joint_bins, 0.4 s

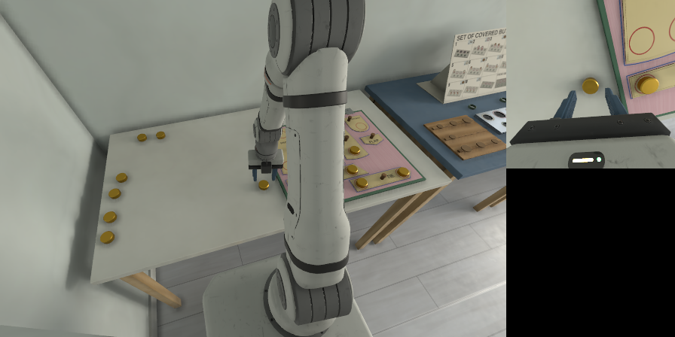R joints 6 26 130 0 24 7, 451 -42 58, -1 0 -100, -24 -97 0, 54. Torso joints 493. Base. Camera -4 129 718, 60 -17 -78, -28 -96 0

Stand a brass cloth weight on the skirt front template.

127 136 128 127 120 129 126 128 128 128 128
